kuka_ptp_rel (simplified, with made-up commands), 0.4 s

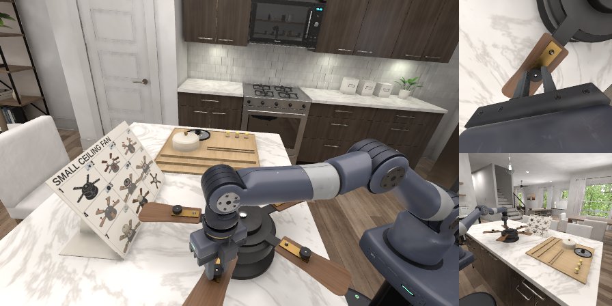R joints 4 66 21 0 93 74, 719 -41 141, 0 0 -100, -98 -22 0, 26. Torso joints 560. Base. Camera 835 265 614, -33 -82 -47, -94 34 7

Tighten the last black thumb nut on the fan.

PTP_REL {A1 0.05, A2 0.32, A3 -0.56, A4 0.36, A5 0.43, A6 49.01}
GRIP(15.8)
